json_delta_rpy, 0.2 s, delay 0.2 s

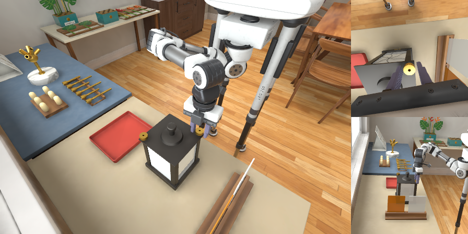R 646 78 207, 0 0 -100, -10 100 0, 38. Base. Camera 995 247 662, -55 -43 -71, -61 79 -1

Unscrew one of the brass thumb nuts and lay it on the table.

{"arm": {"position": {"x": 0.0, "y": 0.1, "z": 0.0}, "rotation": {"roll": -0.3, "pitch": 0.1, "yaw": -23.5}}}
